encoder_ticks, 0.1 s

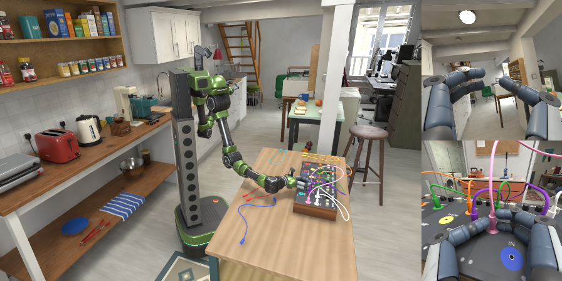R joints 75 15 78 84 -87 1, 440 -722 81, 88 -47 -6, -46 -88 10, 8, tips 0 -12 127, 12 13 130, -12 13 130. L joints 41 2 143 58 -53 29, 497 474 450, 69 52 51, 69 -69 -22, 21, tips 0 20 130, 12 -18 131, -12 -18 131. Torso joints 529. Base. Camera -446 -1693 877, 28 88 -39, 95 -32 -5
2899,2221,2933,3005,1058,2063,8,0,-12,127,12,13,130,-12,13,130,2515,2066,3678,2705,1450,2377,21,0,20,130,12,-18,131,-12,-18,131,529,0,0,2048

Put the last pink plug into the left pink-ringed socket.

2898,2221,2932,3006,1059,2061,20,0,-19,130,12,17,130,-12,17,130,2515,2065,3678,2705,1450,2377,21,0,20,130,12,-18,131,-12,-19,131,528,0,0,2048
